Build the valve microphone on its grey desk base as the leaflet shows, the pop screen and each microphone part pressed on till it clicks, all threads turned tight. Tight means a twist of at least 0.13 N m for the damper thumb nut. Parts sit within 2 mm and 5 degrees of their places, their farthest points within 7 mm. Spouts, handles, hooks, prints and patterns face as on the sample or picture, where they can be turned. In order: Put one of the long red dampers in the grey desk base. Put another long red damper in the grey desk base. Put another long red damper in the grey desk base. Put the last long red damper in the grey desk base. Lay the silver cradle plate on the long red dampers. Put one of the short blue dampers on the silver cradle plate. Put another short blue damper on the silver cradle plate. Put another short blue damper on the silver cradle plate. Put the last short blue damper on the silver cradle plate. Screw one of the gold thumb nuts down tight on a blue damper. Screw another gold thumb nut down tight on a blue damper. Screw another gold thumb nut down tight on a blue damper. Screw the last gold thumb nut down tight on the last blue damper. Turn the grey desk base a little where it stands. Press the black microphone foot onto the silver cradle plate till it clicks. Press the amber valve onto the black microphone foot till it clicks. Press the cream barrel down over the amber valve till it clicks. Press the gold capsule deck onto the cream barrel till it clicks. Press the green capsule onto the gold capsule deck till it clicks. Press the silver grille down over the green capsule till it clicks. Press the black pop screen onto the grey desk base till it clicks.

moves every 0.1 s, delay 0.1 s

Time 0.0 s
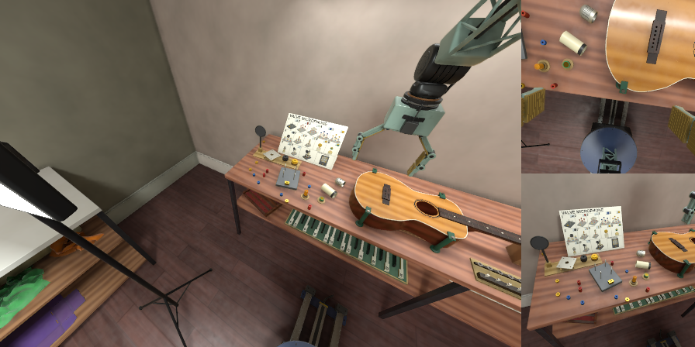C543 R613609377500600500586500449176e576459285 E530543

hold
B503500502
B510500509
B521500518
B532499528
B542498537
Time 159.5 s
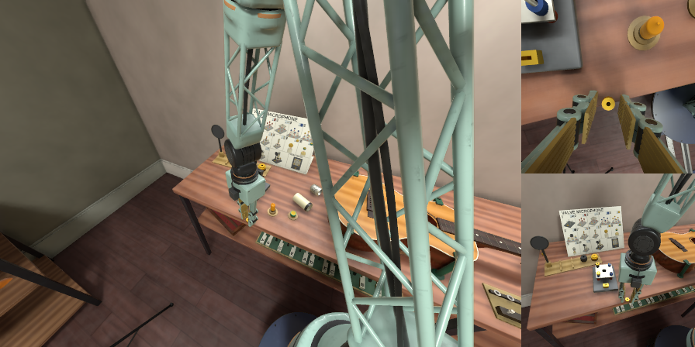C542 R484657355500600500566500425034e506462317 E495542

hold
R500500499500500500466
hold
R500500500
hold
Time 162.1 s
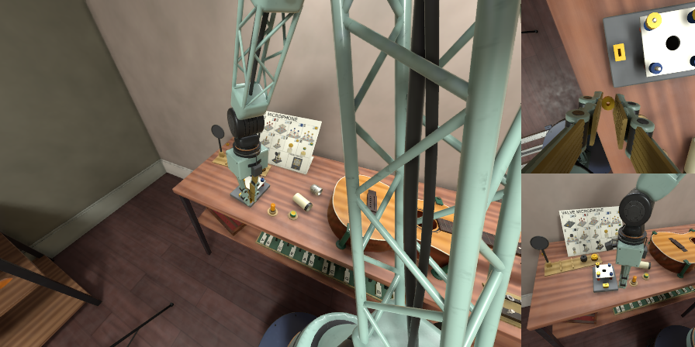C542 R486639368500600500575500566018e515456310 E495542

R502495512500459499500
R502495512500459500500
R502496512500459500500
R502495512501460500500
R501494512501460500500
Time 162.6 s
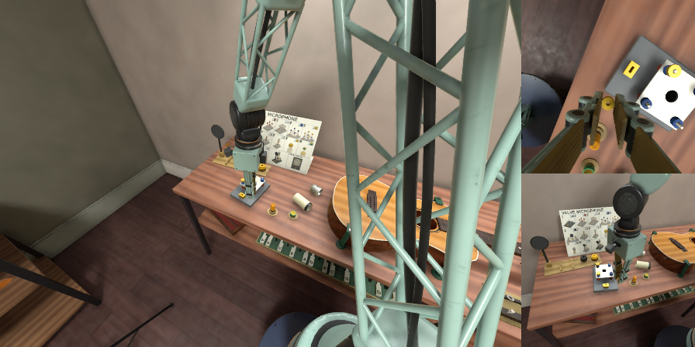C542 R487637374500600499511501599018e516457312 E495542

R502494512500460500500
R502495512500459500500
R502495512501459500500
R502495512501460500500
R502495512501460500500
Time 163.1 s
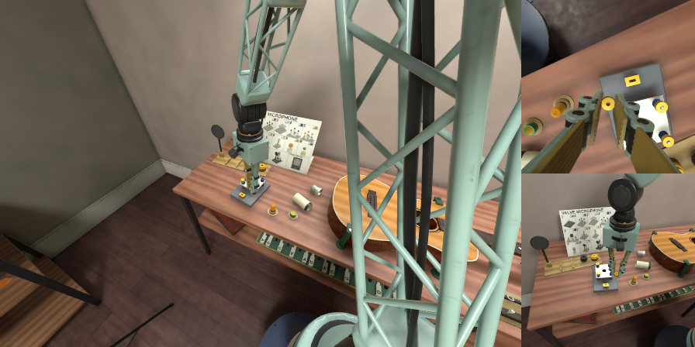C542 R489634380500600500441500581018e518457313 E495542

R501495512500460500500
R502495512500460500500
R502496512501460500500
R502499512501459500500
R502502511501461500500
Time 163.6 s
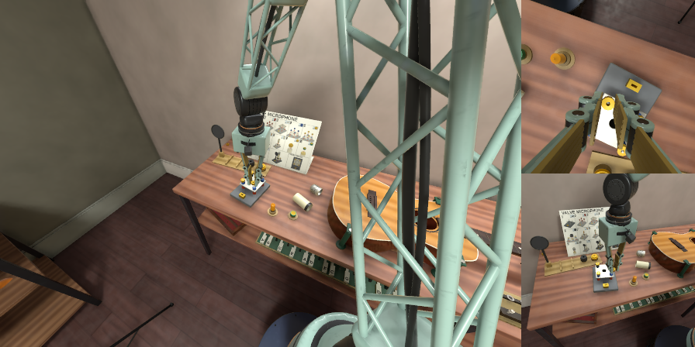C542 R490632387500600500402500521018e519458315 E495542

R501507509500470499500
R501511505500483500500
R500511502501493500500
R500506500
hold
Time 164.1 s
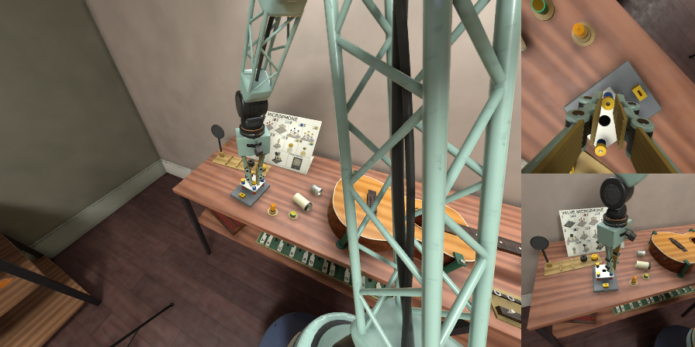C542 R490636390500600500401500483018e518460320 E495542

R500501500500500500500
hold
hold
hold
R500502500500499500500
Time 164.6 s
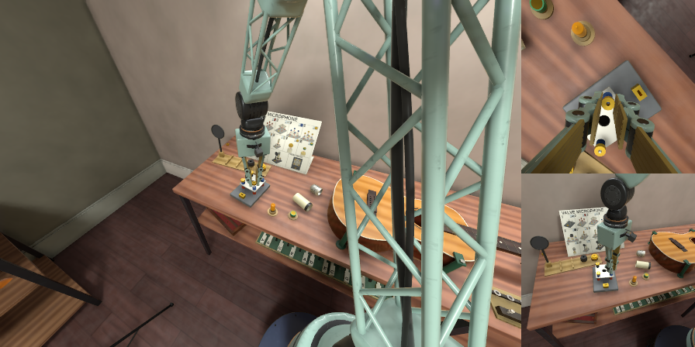C542 R490636390500600500401500483018e518460320 E495542

R500505500
R500508500
R500508500
R500508500
R500506500
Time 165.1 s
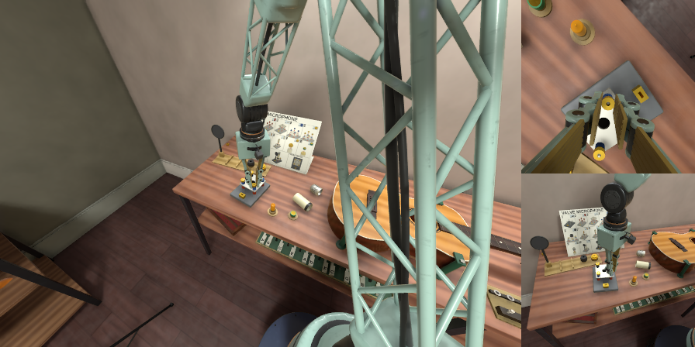C542 R490639390500600500402500482018e517462322 E495542

R500504500
hold
hold
R500503500500517500500
R500503500500534500500
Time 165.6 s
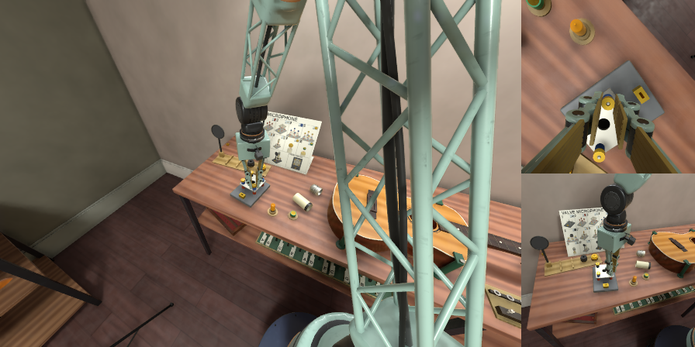C542 R490640390500600500401500484018e516462322 E495542

R500503500500542500500
R500503500500543500500
R500503500500543500500
R500503500500543500500
R500503500500543500500
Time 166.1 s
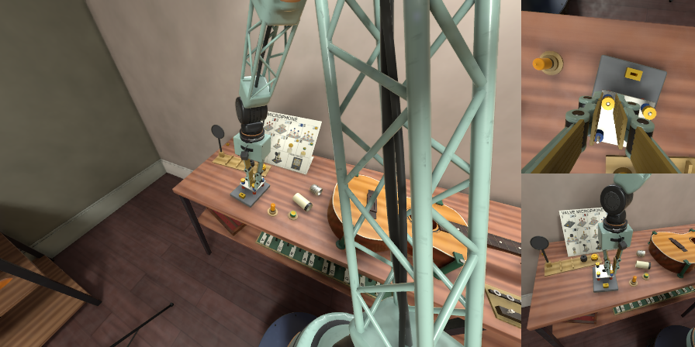C542 R490640390500600500417500555018e516462323 E495542

R500503500500543500500
R500503500500543501500
R500503500500543500500
R500503500500543500500
R500503500500542500500
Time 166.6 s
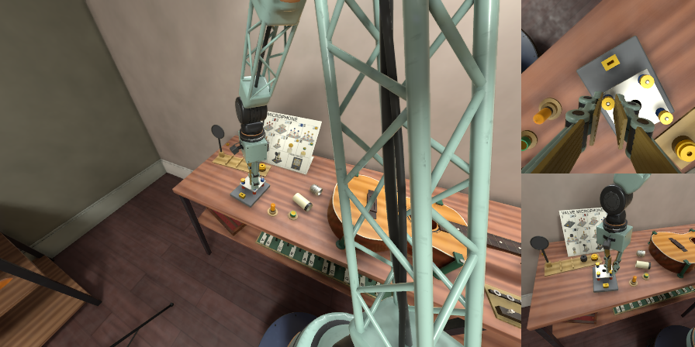C542 R490640390500600500487500599018e517462323 E495542

R500503500500543500500
R500503500500543500500
R500503500500543500500
R500503500501542500500
R500503500500542500500
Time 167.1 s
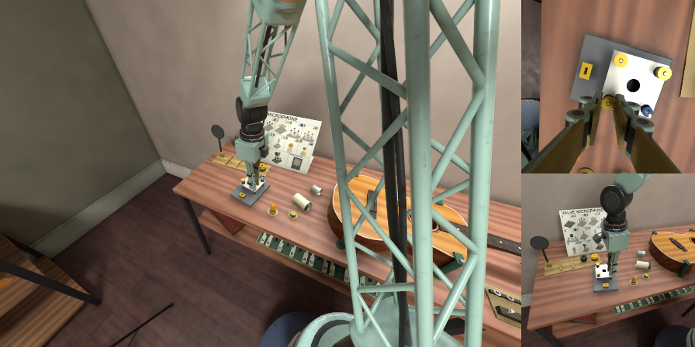C542 R490640390500600500553500585018e516462323 E495542

R500502500500543500500
R500502500501543500500
R500502500501543500500
R500502500500543500500
R500502500500543500500
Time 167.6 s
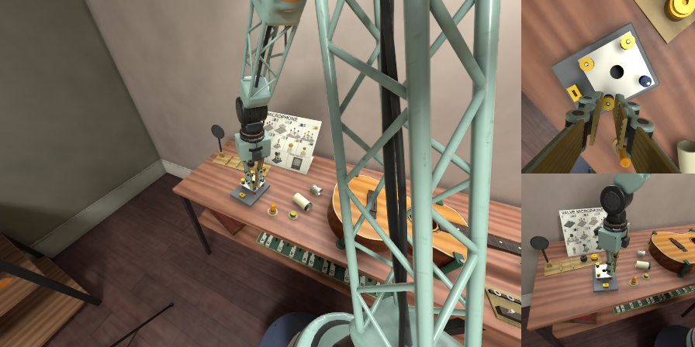C542 R490640390500600500597500524018e517462323 E495542

R500502500501543500500
R500502500500543500500
R500502500500542500500
R500502500500542499500
R500502500500543500500
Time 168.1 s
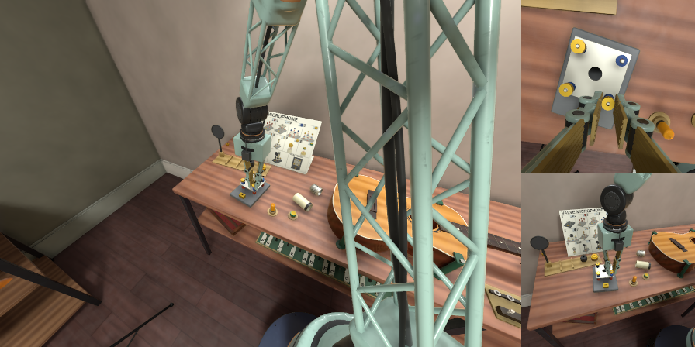C542 R490640390500600500587500450018e517462323 E495542

R500502500500543500500
R500502500500543500500
R500502500500543500500
R500502500500542500500
R500502500500542500500
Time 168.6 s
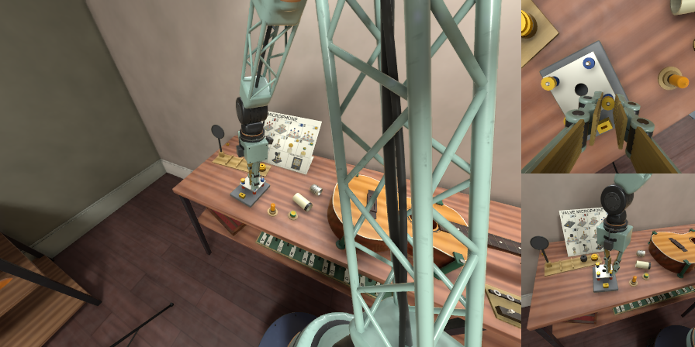C542 R490640390500600500527500404018e517462322 E495542

R500502500500543500500
R500502500500543500500
R500502500500543500500
R500502500500543500500
R500502500500543500500
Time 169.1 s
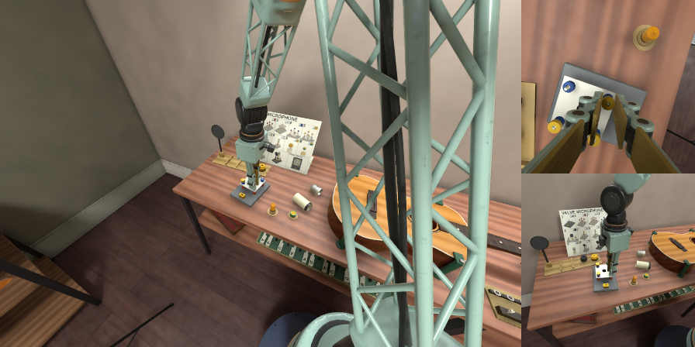C542 R490640390500600500453500412018e516462322 E495542

R500502500500543500500
R500502500500532500500
R500502500500515500500
hold
hold
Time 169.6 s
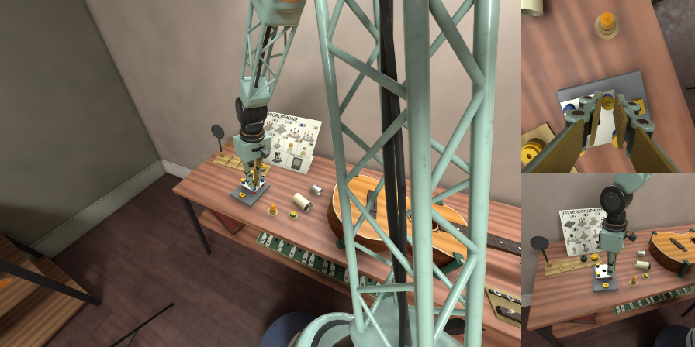C542 R490640390500600500415500447018e516462323 E495542

R500502500500500500510
R500502500500500500508
hold
R500500500500497500500
R500499500500482500500
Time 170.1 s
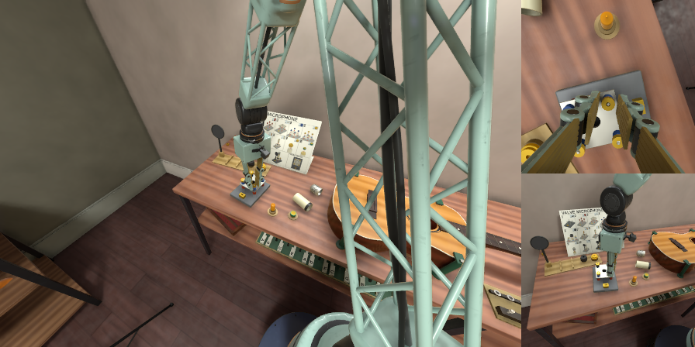C542 R490641390500600500415500447027e516463323 E495542

R500500500500467500500
R500500500500459500500
R500500500500458500500
R500500500500458500500
R500500500500458500500
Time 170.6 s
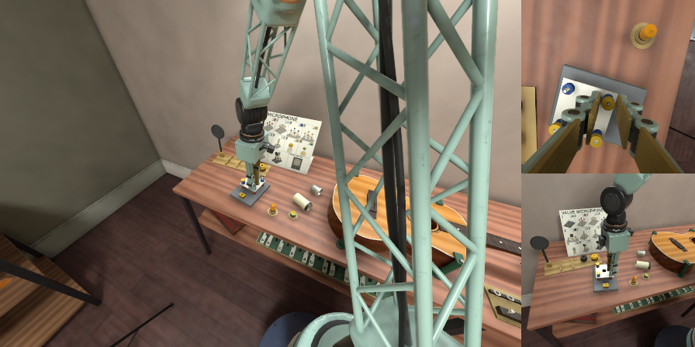C542 R490641390500600500462500407027e516462323 E495542

R500500500499457500500
R500500500500458500500
R500501500500458500500
R500500499500458500500
R500500500500458500500
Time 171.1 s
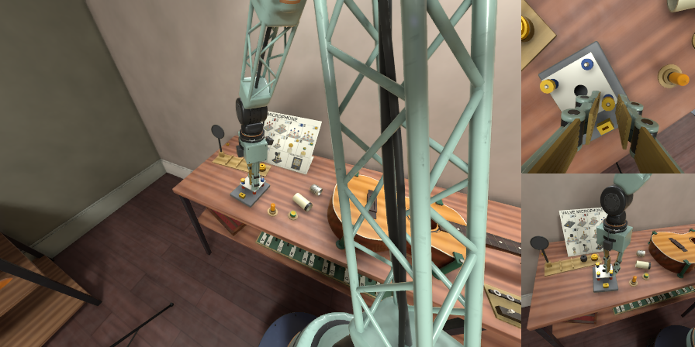C542 R490641390500600500538500407027e516463323 E495542

R500500500500458500500
R500500500500458500500
R500500500500458500500
R501500500500458500500
R501500500500457500500
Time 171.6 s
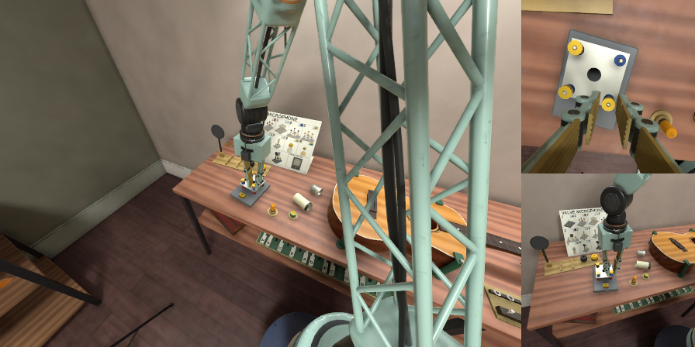C542 R490641390500600500591500460027e516462323 E495542

R500500500500458500500
R500500500500458500500
R500500500500458500500
R500500500500458500500
R500500500500458500500
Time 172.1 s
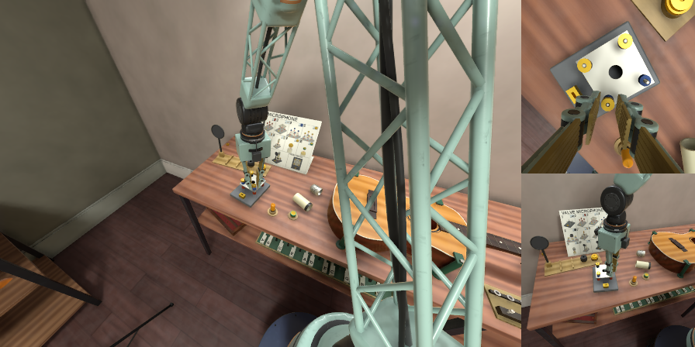C542 R490641390500600500594500535027e517462323 E495542

R500500500500458500500
R500500500500458500500
R500500500500458500500
R500500500500458500500
R500500500501458500500
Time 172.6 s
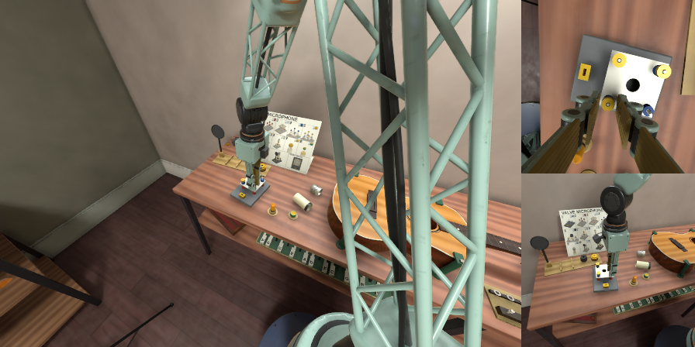C542 R490641390500600500543500590027e517463323 E495542

R500500500501458500500
R500500500500458500500
R500500500500458500500
R500500500500458500500
R500500500500458500500
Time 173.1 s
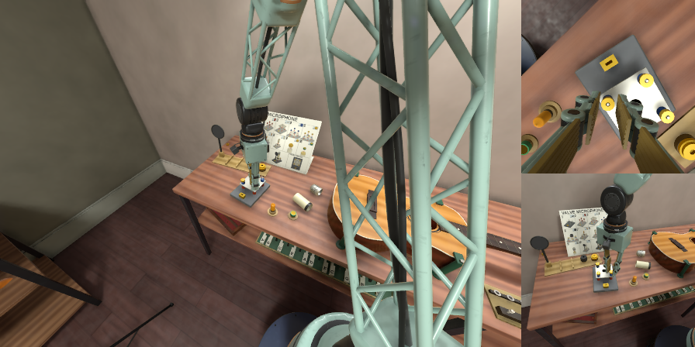C542 R490641390500600500468500595027e517462323 E495542

R500500501500458500500
R500500500500458500500
R500500500500458500500
R500500500500458500500
R500500500500458500500
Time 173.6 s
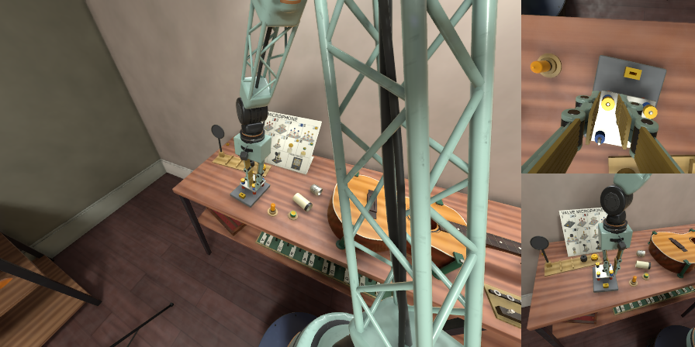C542 R490641390500600500411500546027e517463323 E495542

R500500500500458500500
R500500500500458500500
R500500500500468500500
hold
R500500500500497500500
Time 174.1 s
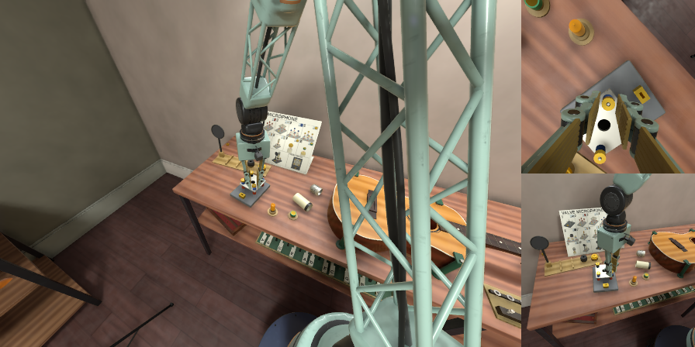C542 R490641390500600500402500481027e516463323 E495542

hold
R500500500500500500473
hold
R500500500500501500500
hold
hold
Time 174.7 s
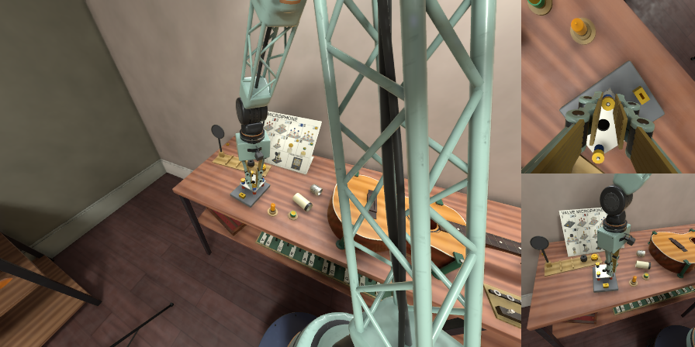C542 R490641390500600500402500481018e516463323 E495542

R500500500500511500500
R500500500500528500500
R500500500500539500500
R500500500500542500500
R500500500500542500500
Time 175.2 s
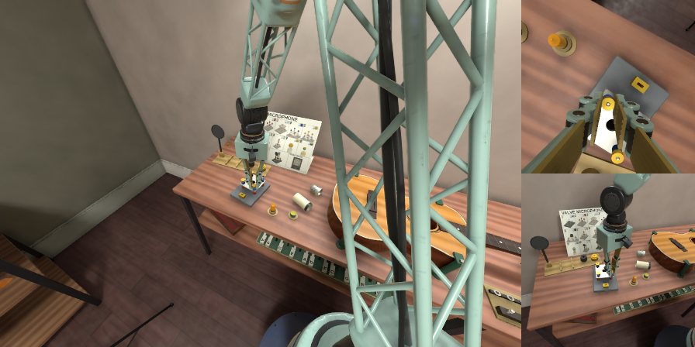C542 R490641390500600500402500522017e516463323 E495542

R500500500500542500500
R500500500500542500500
R500500500500542500500
R500500500500542500500
R500500500500542500500
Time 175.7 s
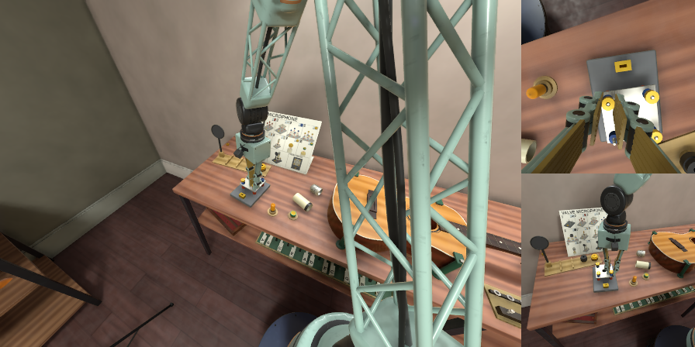C542 R490641390500600500445500584017e517463323 E495542

R500500500500542500500
R500500500500542500500
R500500500500542500500
R500500500500542500500
R500500500500542500500
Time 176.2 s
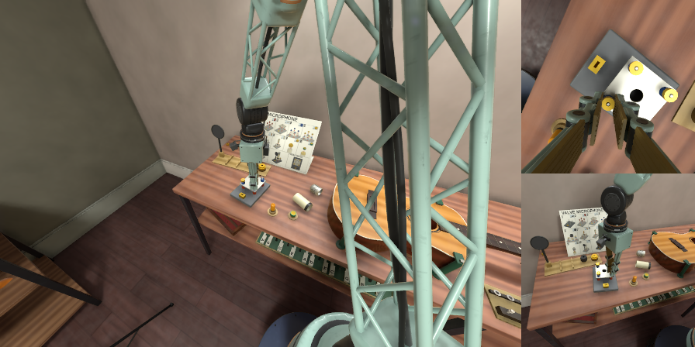C542 R490641390500600500526500597017e517462323 E495542

R500500500500542500500
R500500500500542500500
R500500500500543500500
R500500500500542500500
R500500500500542500500
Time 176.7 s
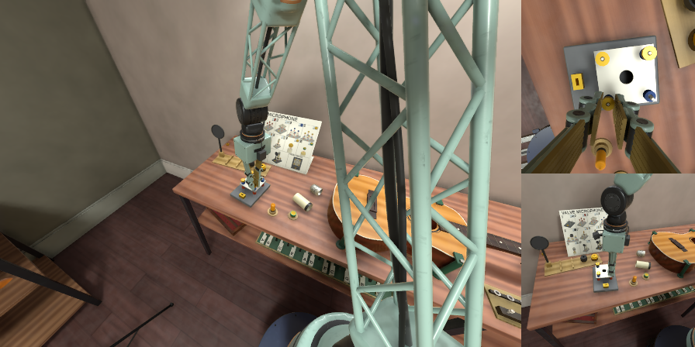C542 R490641390500600500586500551017e516462323 E495542

R500500500500542500500
R500500500500542500500
R500500500500542500500
R500500500500542500500
R500500500500542500500
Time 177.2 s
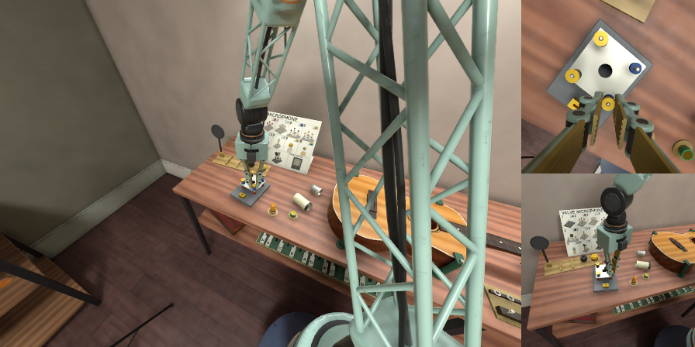C542 R490641390500600500599500484017e516462323 E495542

R500500500500543500500
R500500500500542500500
R500500500500542500500
R500500500500542500500
R500500500500542500500
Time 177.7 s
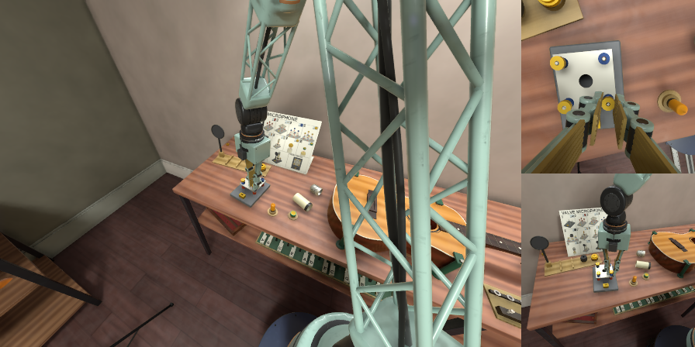C542 R490641390500600500559500420017e516463323 E495542

R500500500500542500500
R500500500500542500500
R500500500500542500500
R500500500500542500500
R500500500500542500500
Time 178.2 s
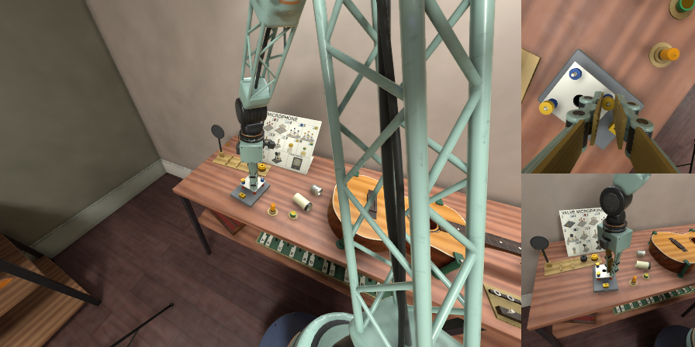C542 R490641390500600500487500401017e516463323 E495542

R500500500500542500500
R500500500500542500500
R500500500500542500500
R500500500500537500500
R500500500500522500500
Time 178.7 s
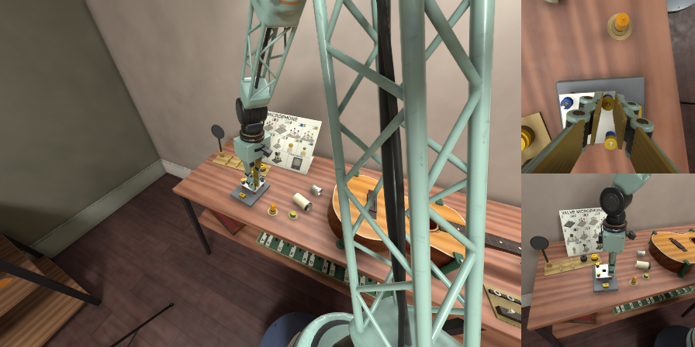C542 R490641390500600500422500437017e516463323 E495542

hold
hold
R500500500500500500510
R500500500500500500509
R500500500500499500500
R500500500500496500500
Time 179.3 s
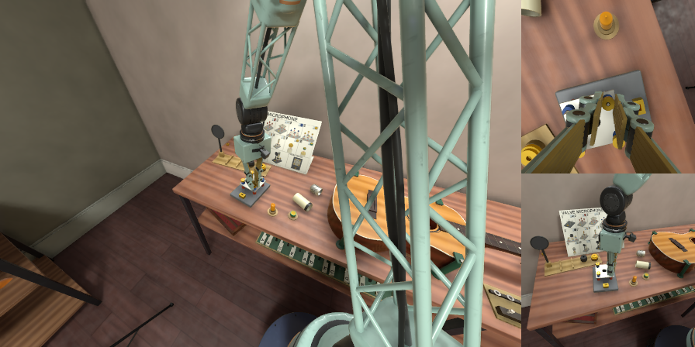C542 R490641390500600500415500448018e516463323 E495542

R500500500500482500500
R500500500500467500500
R500500500500459500500
R500500500500458500500
R500500500500458500500
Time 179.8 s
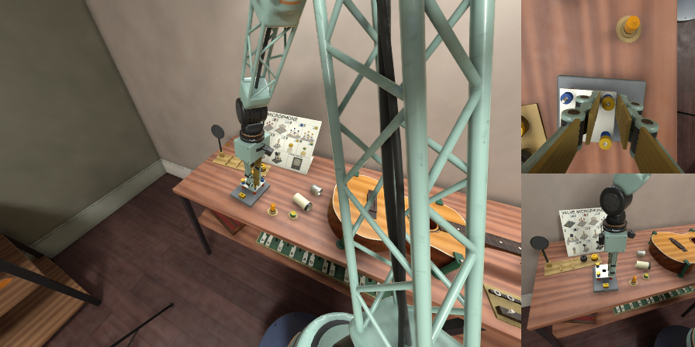C542 R490641390500600500442500418027e516463323 E495542

R500500500500458500500
R500500499500458500500
R500500499500458500500
R500500500500458500500
R500500500500458500500
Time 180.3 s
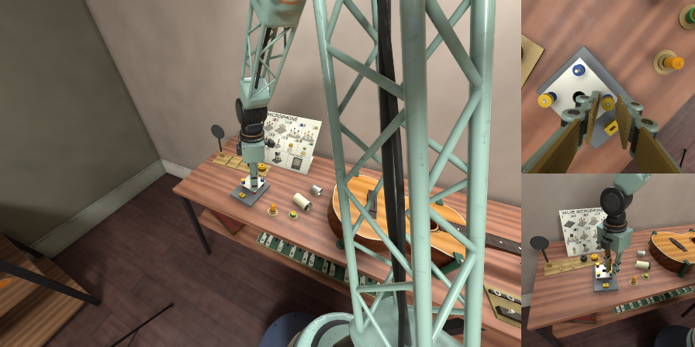C542 R490641390500600500515500401027e516463323 E495542

R500500500500458500500
R500500500500458500500
R500500500500458500500
R500500500500458500500
R500500500500458500500
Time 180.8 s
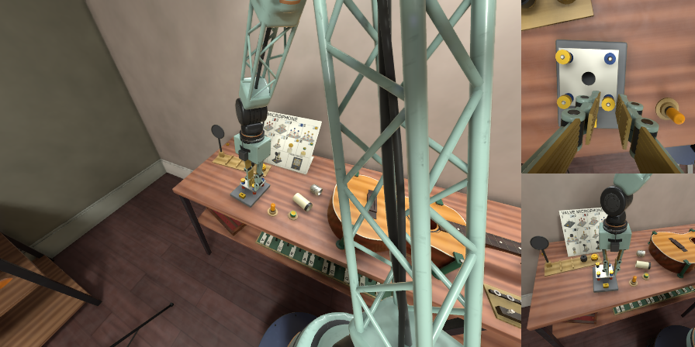C542 R490641390500600500580500440027e516463323 E495542

R500500500500458500500
R500500500500458500500
R500500500500458500500
R500500500500458500500
R501500500500458500500
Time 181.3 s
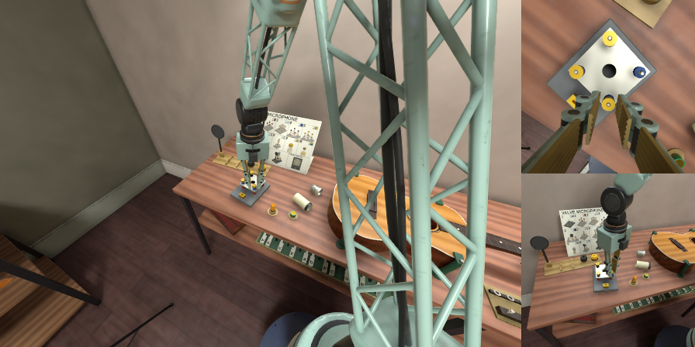C542 R490641390500600500599500512027e516463323 E495542

R501500500500458500500
R500500500500458500500
R500500500500458500500
R500500500500458500500
R500500500500458500500
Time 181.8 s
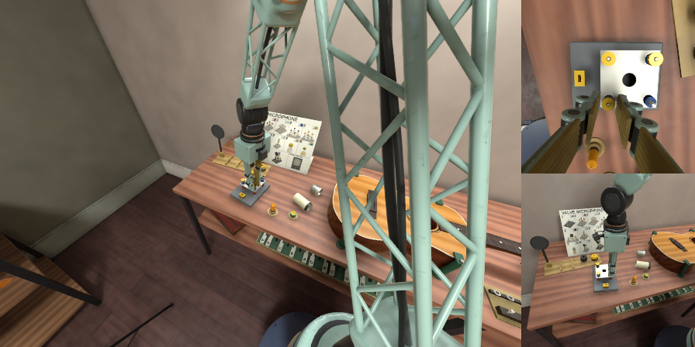C542 R490641390500600500563500578027e517463323 E495542

R500500500500458500500
R500500500500458500500
R500500500500458500500
R500500500501458500500
R500500500501458500500
